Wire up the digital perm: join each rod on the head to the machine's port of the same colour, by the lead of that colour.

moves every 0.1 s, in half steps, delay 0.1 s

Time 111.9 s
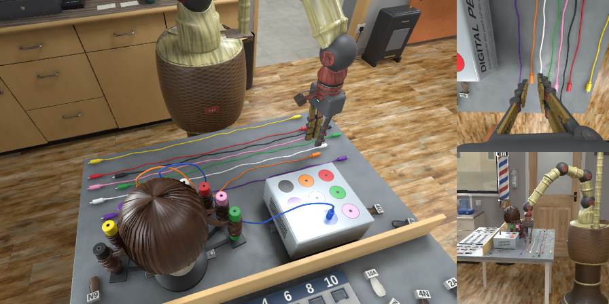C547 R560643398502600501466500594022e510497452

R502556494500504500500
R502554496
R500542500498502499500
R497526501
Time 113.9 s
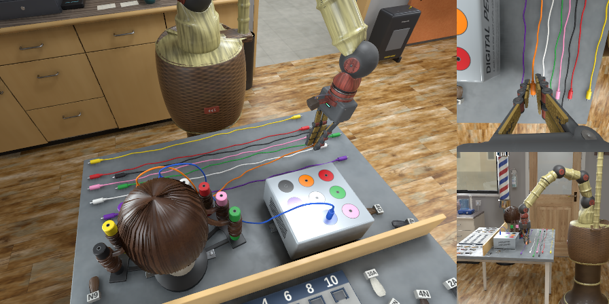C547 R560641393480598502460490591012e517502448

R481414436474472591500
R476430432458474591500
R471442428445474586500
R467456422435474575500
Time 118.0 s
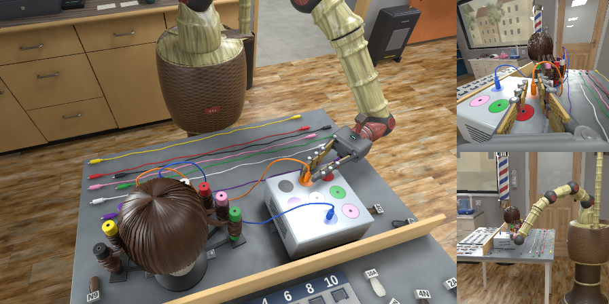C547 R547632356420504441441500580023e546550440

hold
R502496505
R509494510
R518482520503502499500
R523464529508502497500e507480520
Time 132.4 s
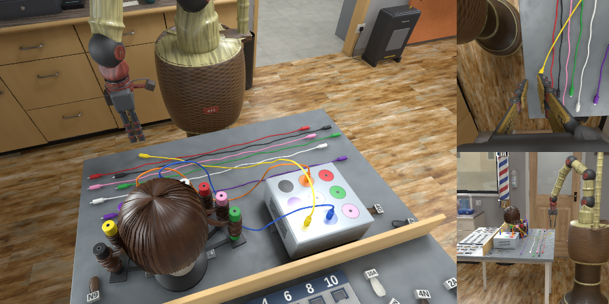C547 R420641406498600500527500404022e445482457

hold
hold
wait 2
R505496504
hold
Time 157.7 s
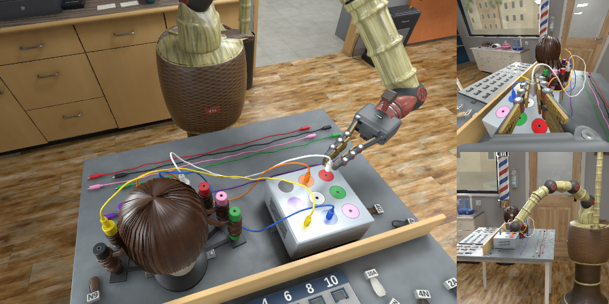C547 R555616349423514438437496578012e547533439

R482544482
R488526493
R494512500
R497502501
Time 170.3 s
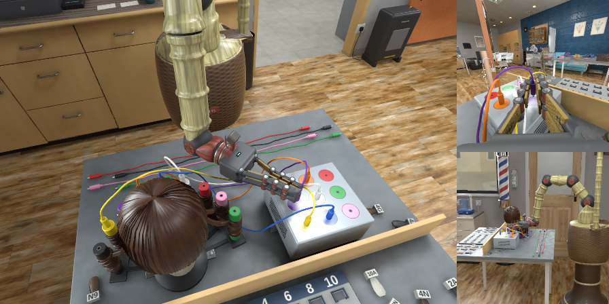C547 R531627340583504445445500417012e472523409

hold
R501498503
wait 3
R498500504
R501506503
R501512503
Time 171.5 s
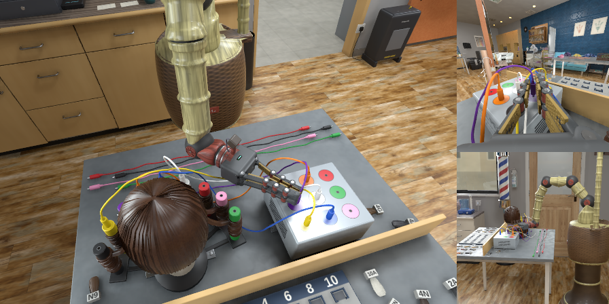C547 R532630340583504444444500417012e472526408

R501518503
R501522503
R501524503
hold
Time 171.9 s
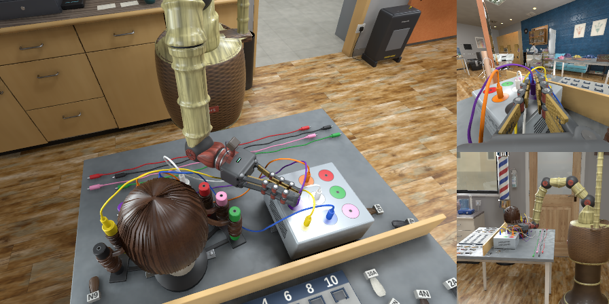C547 R532632340583502445445500417012e472529407

hold
hold
R501506503
R499498502
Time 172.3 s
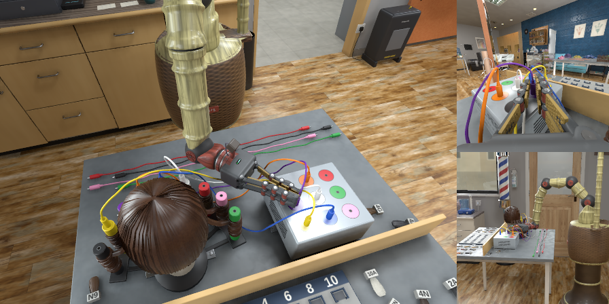C547 R532632340583502445445500417012e472530406

R499496502
hold
R498496504
hold
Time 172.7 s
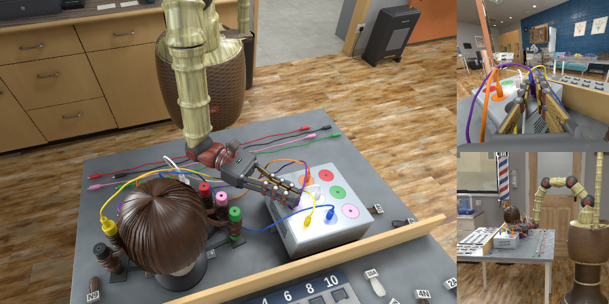C547 R532632340583504445445500417012e472528407

hold
R498496504500500500510
hold
hold
hold
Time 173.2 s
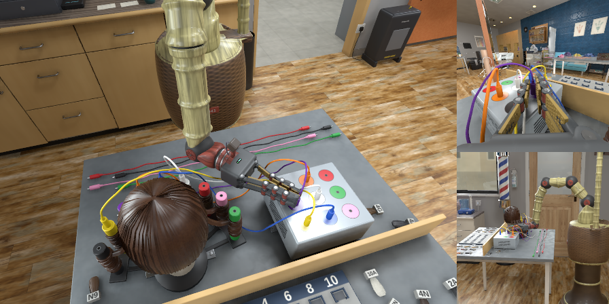C547 R532632340583504445445500417012e472528407

hold
hold
hold
hold
R494496504
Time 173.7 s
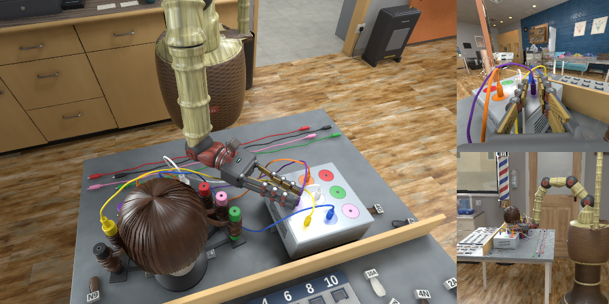C547 R532632340583504445445500417022e472528407

R488494508
R477484514
R467466523
R459438526
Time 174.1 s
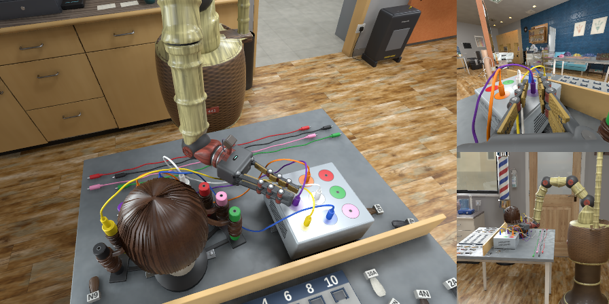C547 R529631342583504445444500417022e470527408

R460410525
R453390520501496503500
R443384518503492503500
R427390514506484507500
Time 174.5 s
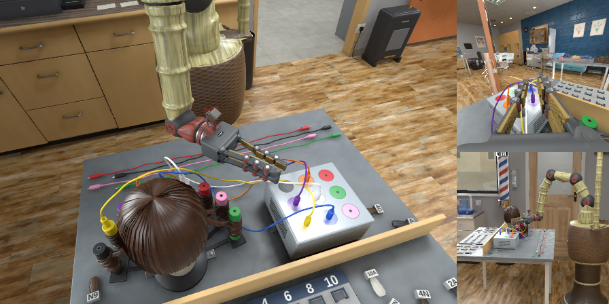C547 R519612347584505446445500416022e464511416

R411404511508474512500
R394422506510466517500
R380442503514460525500
R372460502514458534500
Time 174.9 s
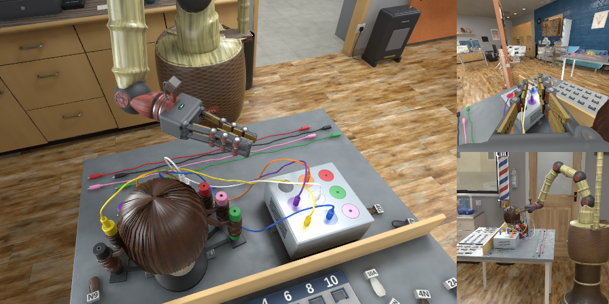C547 R500594349591516463462502408022e451494428

R366474501513458542500
R366486501512458550500
R364494500508460559500
R364506500503464566500
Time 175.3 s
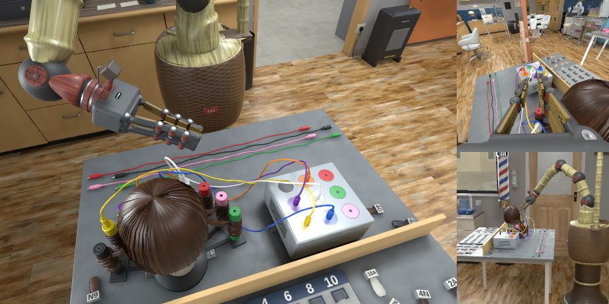C547 R472590349588547493490503401022e440490431

R364518500498468573500
R367532502493472575500
R374548502487476575500
R385568501481480572500
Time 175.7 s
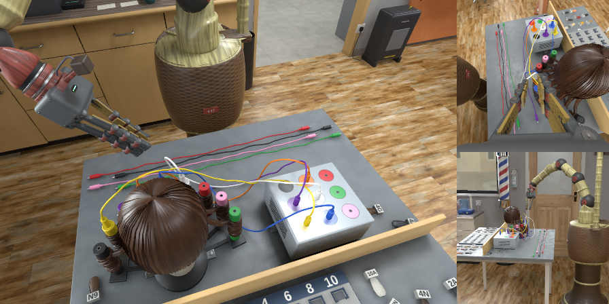C547 R444595350555583508511502401022e439488431

R402586501479484567500
R426602500478486558500
R448612500480488548500
R470608500483490536500
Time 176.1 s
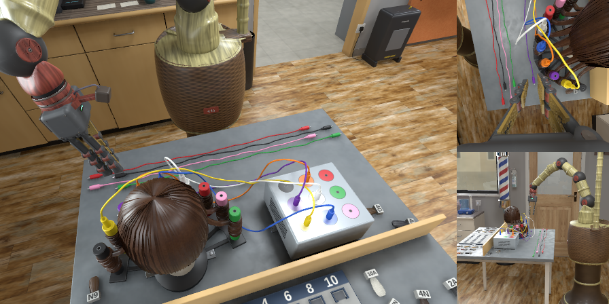C547 R425615350515599499522496403022e443486434

R486596498488494525500
R494578500492496514500
R500562500
R500546500
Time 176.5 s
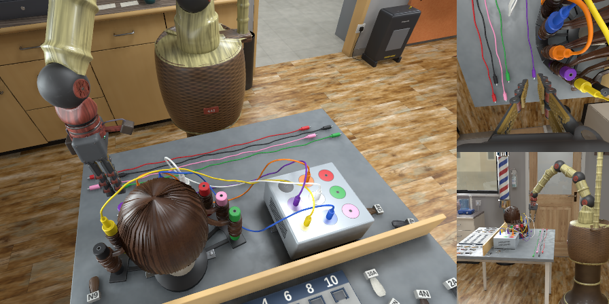C547 R422634350501600493527493404022e444491429

R500532500
R502520501499500502500
R504508502
R502500501
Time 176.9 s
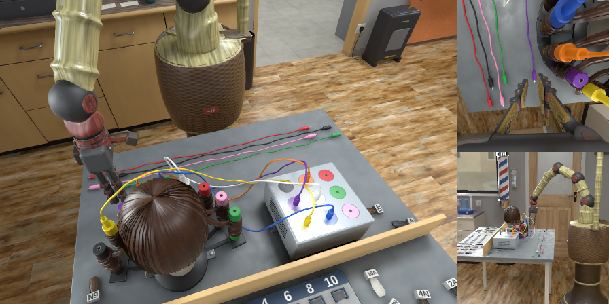C547 R422641350500600493528493404022e443496426

R501498503
hold
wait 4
R503496503
hold
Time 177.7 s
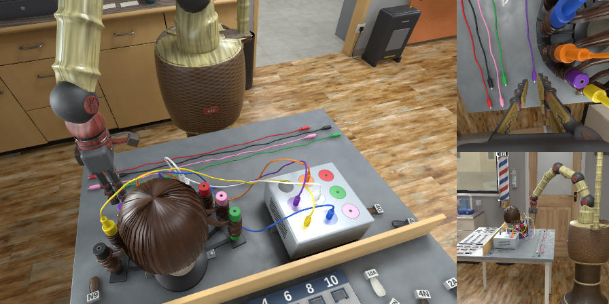C547 R422641349500600493528493404022e443496425

hold
hold
R504510502498500499500
R506526500496500498500
R509548499494498500500
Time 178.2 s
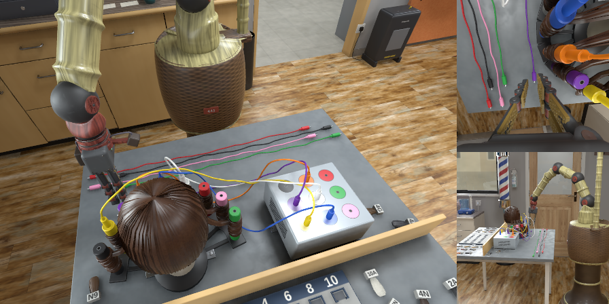C547 R422642349500600492527493404022e443496425

R510558497492496499500
R509556499
R505542498496498498500
R504526500
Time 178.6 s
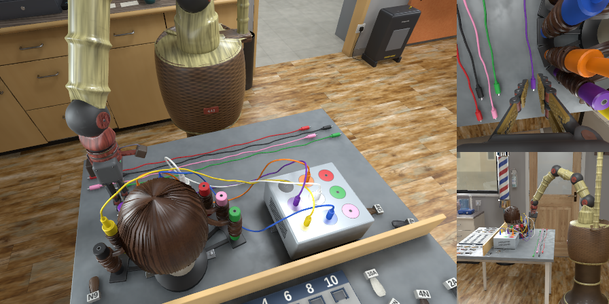C547 R424654349501599489529489405022e442503421

R502514501497500501478
R502506501
R502504501
hold
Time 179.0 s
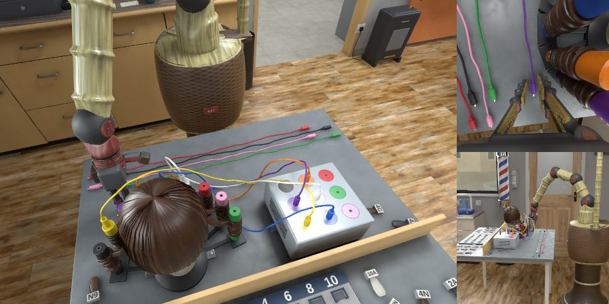C547 R424658348501599487529488405022e442506419

hold
hold
hold
hold
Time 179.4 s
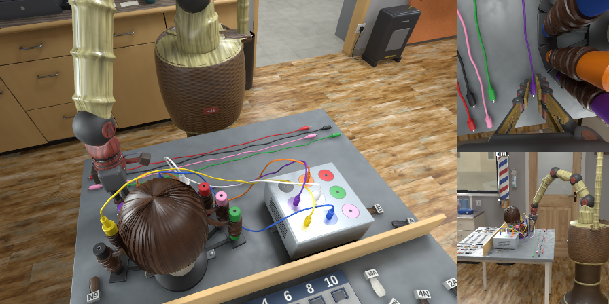C547 R424659348501599487529488405013e442506419

hold
R501486503
R501470503501502498500
R498440504506508490500
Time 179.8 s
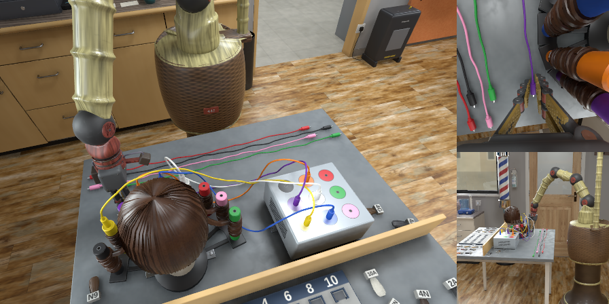C547 R424658348501599487529488405012e442506419

R497414503514518477500
R494388500522530457500
R494378500528540438500
R493378497524546419500
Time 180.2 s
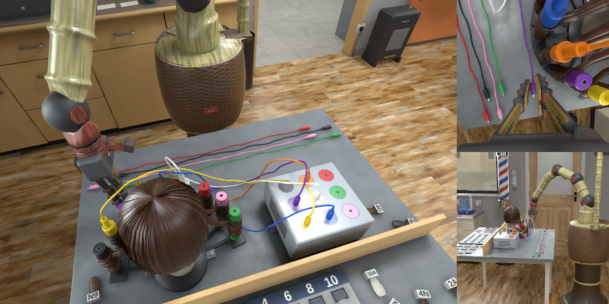C547 R423643349515599495515493401012e438500423

R493384495516546409500
R496390490501544403500
R501398483488542402500
R510420471476540406500
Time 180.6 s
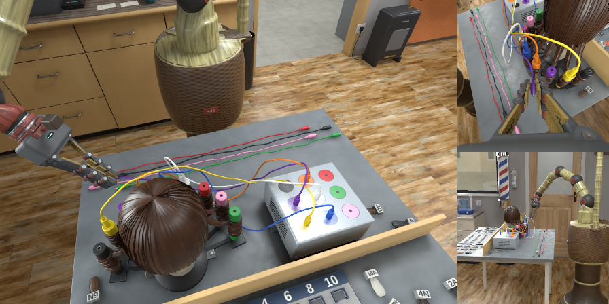C547 R422619347567574492482505402012e420505426

R521446459466538415500
R529490456465534432500
R532526459469528448500
R527542472480518470500
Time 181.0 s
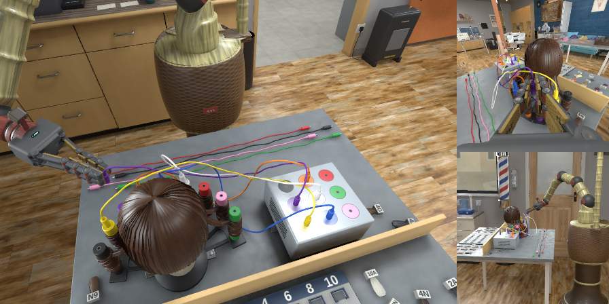C547 R425609339589521461459502409012e408518425

R521540485489510485500
R513522495
R508512501
hold
